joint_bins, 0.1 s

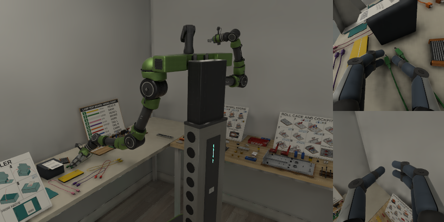R joints 92 78 125 105 -93 114, 298 -551 821, 86 -50 -13, -49 -87 8, 15, tips 0 -16 145, 12 16 147, -12 15 147. L joints 16 19 66 137 51 -31, 569 545 19, -23 85 -47, 91 1 -42, 16, tips 0 16 145, 12 -17 147, -12 -17 147. Torso joints 604. Base. Camera -997 1070 804, 73 -64 -26, -66 -75 -1

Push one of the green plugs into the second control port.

128 128 128 128 128 128 30 128 128 128 128 128 128 128 128 128 128 128 128 128 128 128 32 128 126 128 128 128 128 128 135 128 128 128 128 128
